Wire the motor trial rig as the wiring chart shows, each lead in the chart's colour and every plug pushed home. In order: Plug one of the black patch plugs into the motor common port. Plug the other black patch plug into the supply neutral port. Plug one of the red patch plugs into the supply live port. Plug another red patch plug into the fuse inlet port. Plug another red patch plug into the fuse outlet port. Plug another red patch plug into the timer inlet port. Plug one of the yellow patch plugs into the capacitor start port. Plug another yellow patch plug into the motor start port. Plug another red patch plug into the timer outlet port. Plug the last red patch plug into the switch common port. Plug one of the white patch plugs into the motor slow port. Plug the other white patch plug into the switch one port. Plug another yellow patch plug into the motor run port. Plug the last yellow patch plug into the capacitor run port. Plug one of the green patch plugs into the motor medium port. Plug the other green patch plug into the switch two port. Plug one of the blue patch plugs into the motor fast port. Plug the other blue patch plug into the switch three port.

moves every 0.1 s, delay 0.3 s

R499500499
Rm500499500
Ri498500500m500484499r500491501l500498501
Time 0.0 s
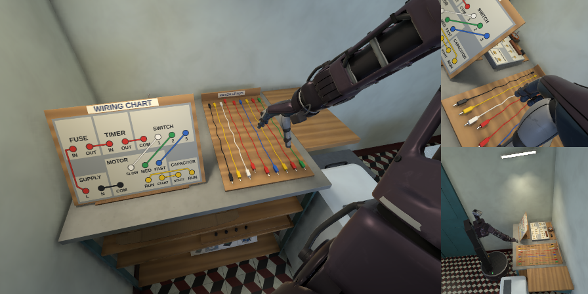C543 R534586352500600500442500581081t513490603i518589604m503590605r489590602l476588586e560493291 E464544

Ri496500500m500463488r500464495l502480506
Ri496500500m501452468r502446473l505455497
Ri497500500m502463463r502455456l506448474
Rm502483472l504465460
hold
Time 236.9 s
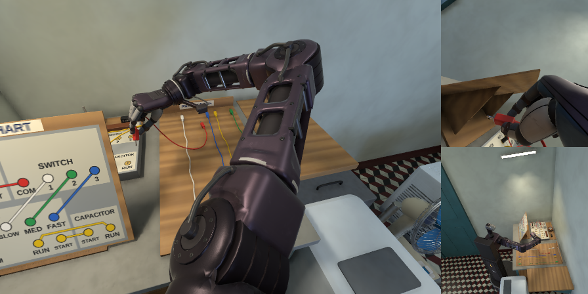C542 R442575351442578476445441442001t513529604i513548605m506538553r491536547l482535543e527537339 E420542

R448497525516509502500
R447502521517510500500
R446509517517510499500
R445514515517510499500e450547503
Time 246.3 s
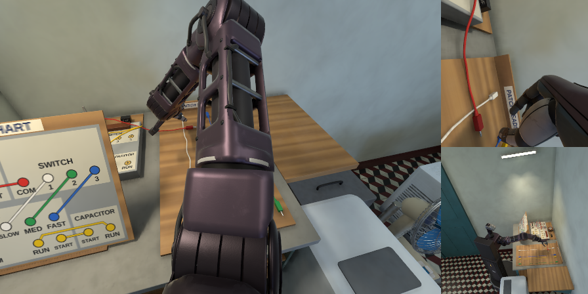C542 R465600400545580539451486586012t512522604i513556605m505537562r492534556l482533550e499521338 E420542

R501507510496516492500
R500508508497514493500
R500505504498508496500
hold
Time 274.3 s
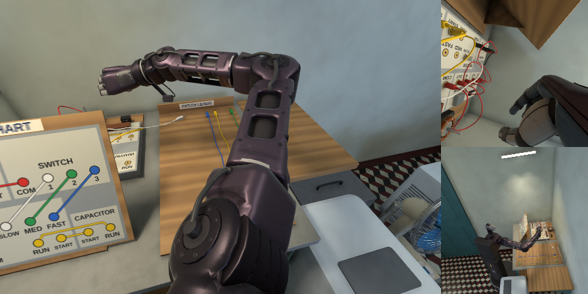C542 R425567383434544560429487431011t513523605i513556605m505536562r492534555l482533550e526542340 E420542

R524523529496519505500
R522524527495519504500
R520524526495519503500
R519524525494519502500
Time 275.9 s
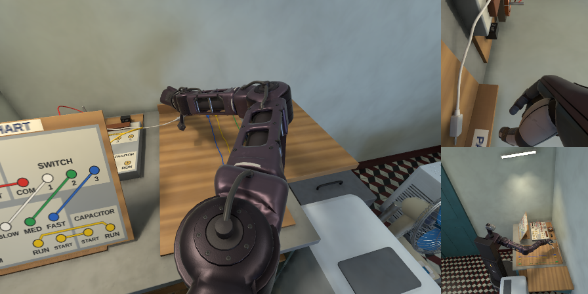C542 R455600421512562577409476534011t513523605i513556605m505536562r492534555l482533550e523555342 E420542

R500504503495518494500
R499503501495518493500
R498503500495518493500
R497504499495517493500
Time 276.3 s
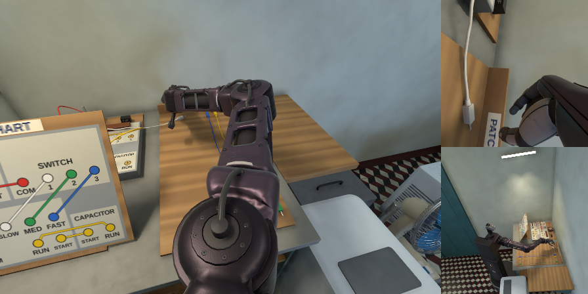C542 R457603423535567566419487557011t513523605i513556605m505536562r492534555l482533550e514556344 E420542

R496504499496514493500
R497503498498509496500
hold
hold
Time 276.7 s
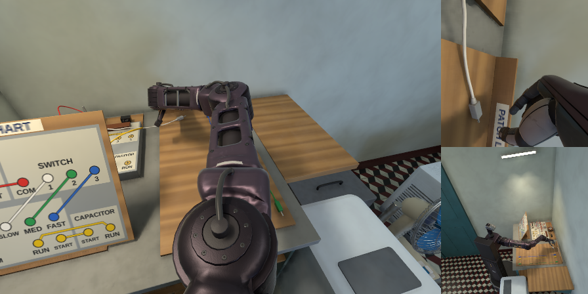C542 R457604423555566550434499575011t513523605i513556605m505536562r492534555l482533550e501558345 E420542

hold
hold
R497507497
R495515496500501499500
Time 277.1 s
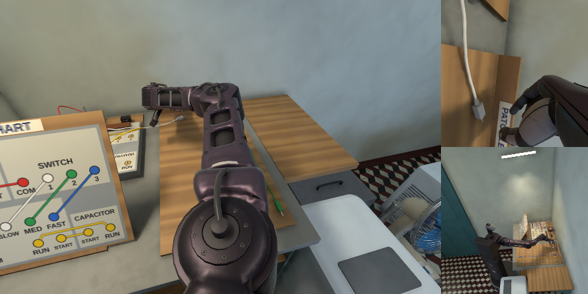C542 R457605423558566548436500577011t513523605i513556605m505536562r492534555l482533550e499558345 E420542

R494520495
R495521496500501500500
R498517497
R500511499
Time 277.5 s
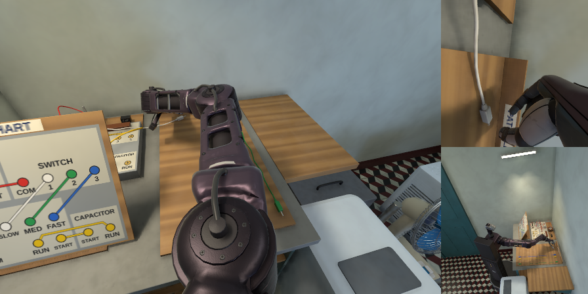C542 R455610422559566547437500578011t513523605i513556605m505536562r492534555l482533550e497559345 E420542

R501506499
hold
R500500499
hold
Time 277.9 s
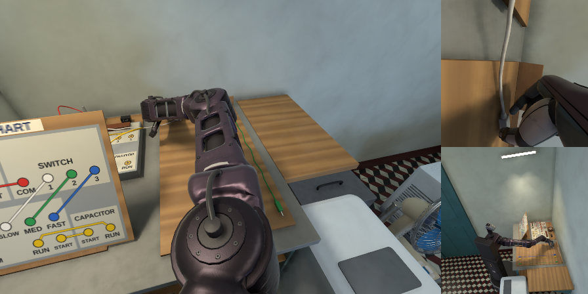C542 R455616422559566547437500578011t513523605i513556605m505536562r492534555l482533550e495561345 E420542

Rt500505500i500496500
hold
Rt500505500i500496500
Rt500505500i500496500
Rt500505500i500496500
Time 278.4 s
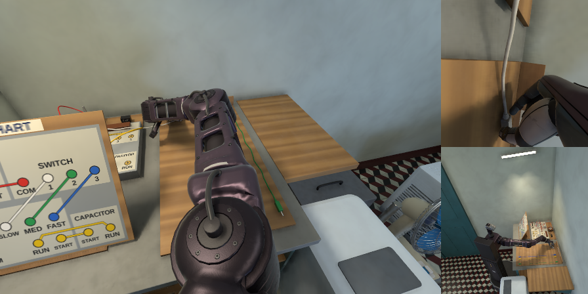C542 R455616422559566547437500578007t513526605i513554605m505536562r492534555l482533550e494561345 E420542

Rt500505500i501495500
Rt500503499i500497499
Rt501508497i502492497m500500498r500500498l500500499
Rt501514494i502486494m500500497l501500498
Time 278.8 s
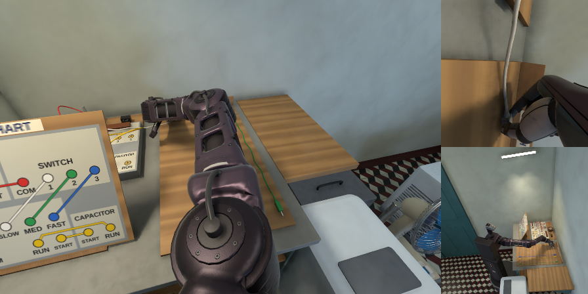C542 R455616422559566547437500578002t513529605i513551606m505536562r492534555l482533550e494561345 E420542

Rt501515494r500500497
Ri502486495m500500497l501500498
Rt502515495m500500497r500500498l500500498
Rr500500498
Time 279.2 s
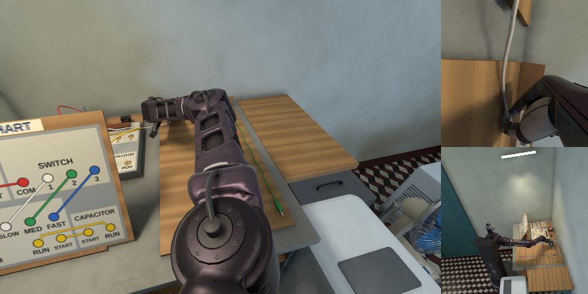C542 R455616422559566547437500578000t513530604i513550605m505536560r492534554l482533548e494561345 E420542

Rm500500497r500500498l500500498
hold
Rm500500497r500500498l500501498
R500494499
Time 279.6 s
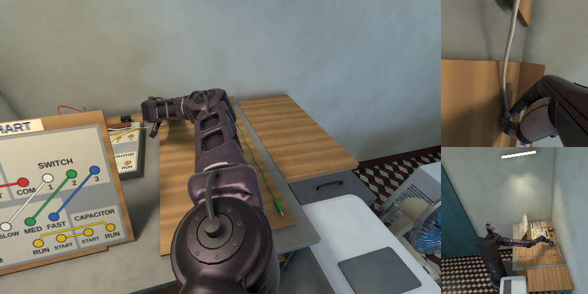C542 R455616422559566547437500578000t513531604i513550605m505537557r492534551l482533546e495561345 E420542

R500486499499500501500
R500476498497501506500m500501498r500501498l500501498
R499468497493502511500
R498466496491502515500
R498468496490502516500
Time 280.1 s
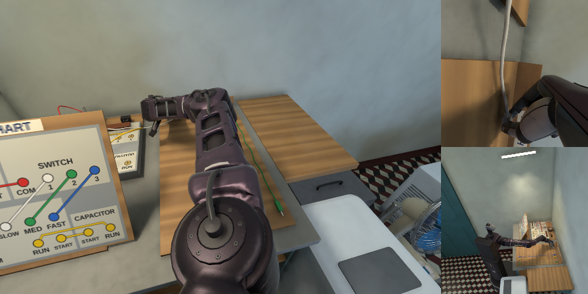C542 R455612422558567546437500578000t513531604i513550605m505537554r492534549l482534544e497559345 E420542

R498470496490502516500
R498472497490503517500t502514495r500501499
R497472496490503517500
R497472496490502517500
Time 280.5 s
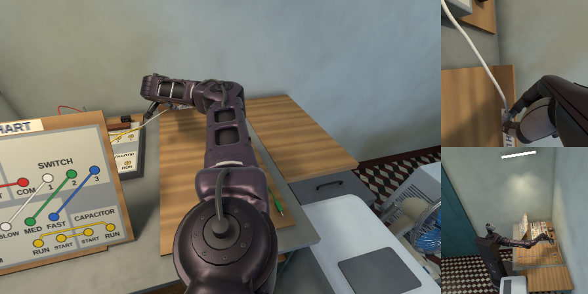C542 R453600420544583535440498580001t513531604i513550605m505538553r492534548l482535543e503556346 E420542

R496472495490502517500
R494472494490503517500
R491471491490503516500
R487469489490502516500
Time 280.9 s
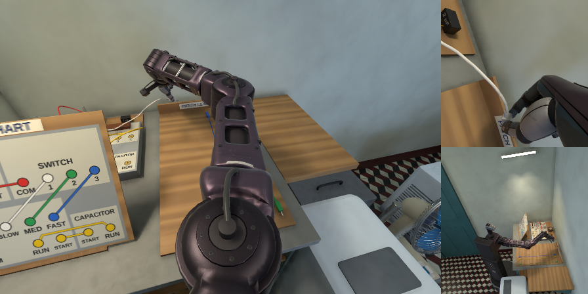C542 R452589419523595521444495582001t513531604i513550605m505538553r492535547l482535543e505554345 E420542

R484468486490502517500
R482467484489502517500
R481467483489502517500
R479468483490502517500
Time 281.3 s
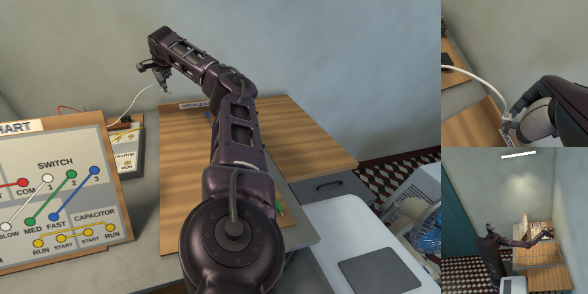C542 R447577415501600507448494585001t513531604i513550605m505538553r492535547l482535543e504552345 E420542

R476471481490503517500
R473474478490503517500
R468479475490502516500
R463484472490502516500
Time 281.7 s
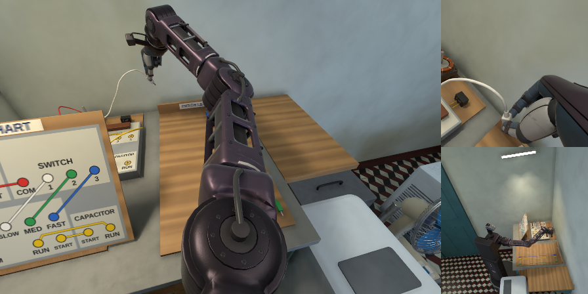C542 R438564408476597492452495587001t513531604i513550605m505538553r492535547l482535543e501550345 E420542

R459493470490502516500
R459503470491502514500
R463518474494502511500
R468532479496501508500
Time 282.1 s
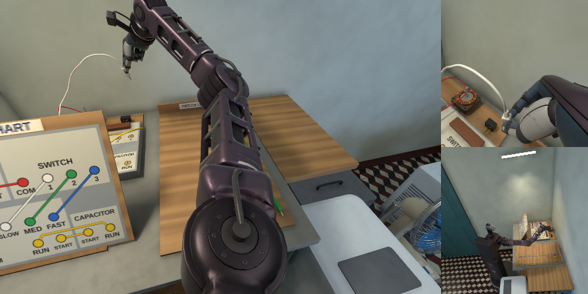C542 R423556398455587480456497590001t513531604i513550605m505538553r492535547l482535543e500550345 E420542

R475543485
R481549489499500502500
R487552492
R493551495
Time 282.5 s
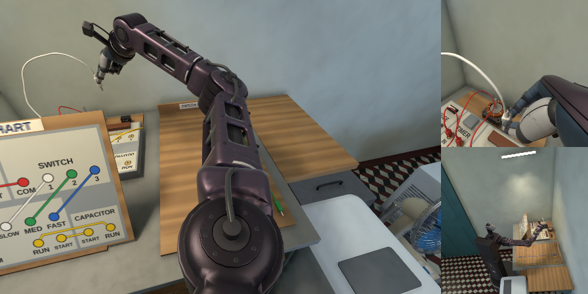C542 R408565388443578475458499591001t513531604i513550605m505538553r492535547l482535543e500553346 E420542

R497546497
R499540498
R500534498500500500500
R500527498
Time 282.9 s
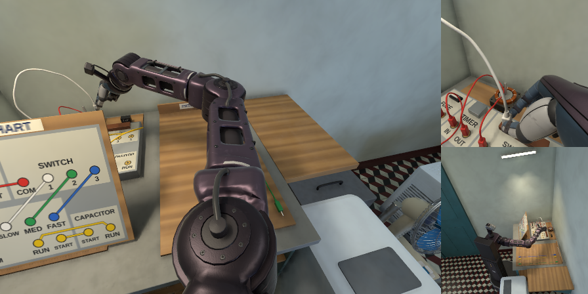C542 R404586385442577474458499591001t513531604i513550605m505538553r492535547l482535543e500556346 E420542

R500516499e498500500
Re498498501
hold
hold
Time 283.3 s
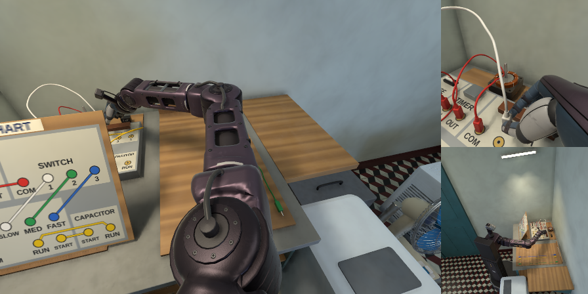C542 R403599385442577474458499591001t513531604i513550605m505538553r492535547l482535543e499558345 E420542

hold
hold
hold
hold
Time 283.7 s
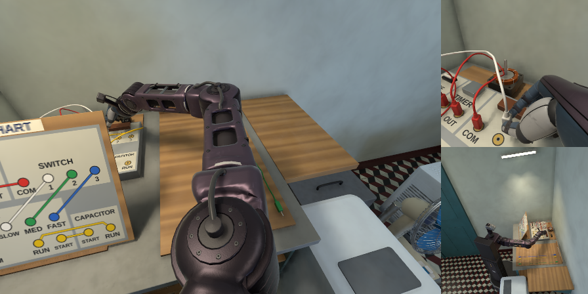C542 R403599385442577474458499591001t513531604i513550605m505538553r492535547l482535543e499558345 E420542

hold
R495503492
R491506486
R492506488
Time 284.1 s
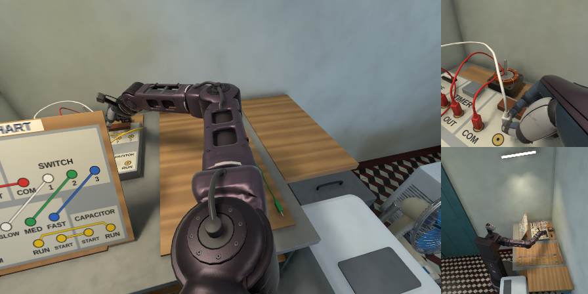C542 R403599385442577474458499591001t513531604i513550605m505538553r492535547l482535543e499558345 E420542

R496504494
R499503498
R500504499
R501504499
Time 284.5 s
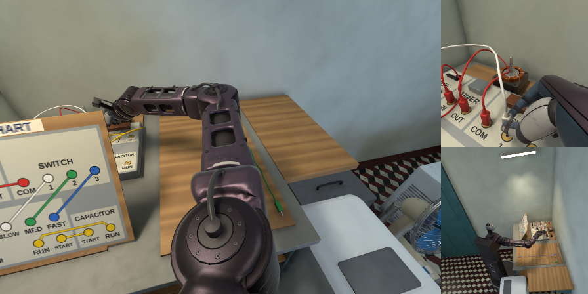C542 R401601382442577474458499591001t513531604i513550605m505538553r492535547l482535543e498559345 E420542

R501504499
R500504499
R500504498
hold
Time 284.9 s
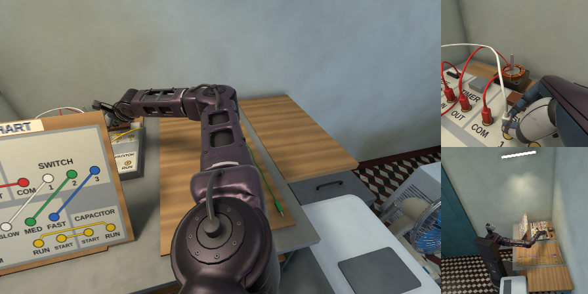C542 R401603382442577474458499591001t513531604i513550605m505538553r492535547l482535543e498559345 E420542

hold
hold
R500503499t503521490i504479490r500501500
R500505499t504527487i505474486
